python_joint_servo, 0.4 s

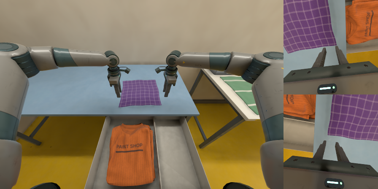R joints 96 34 -102 96 -85 81 -30, 637 -176 936, 0 0 -100, 100 2 0, 40. L joints 101 32 -109 97 98 -77 -27, 629 163 938, 0 0 -100, -100 -2 0, 41. Torso joints 694. Base. Head 0 45. Camera 137 0 1422, 71 0 -71, 0 -100 0
right.servo_j([1.683, 0.590, -1.774, 1.668, -1.491, 1.420, -0.525])
right.gripper.move(0.040)
left.servo_j([1.765, 0.557, -1.894, 1.689, 1.712, -1.337, -0.465])
left.gripper.move(0.041)
torso.move(0.694)
base.move(0.000, 0.000, 0.000)
head.move(-0.001, 0.784)

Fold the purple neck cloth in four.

right.servo_j([1.626, 0.412, -1.758, 1.313, -1.483, 1.419, -0.719])
left.servo_j([1.703, 0.454, -1.889, 1.390, 1.733, -1.337, -0.636])
left.gripper.move(0.040)
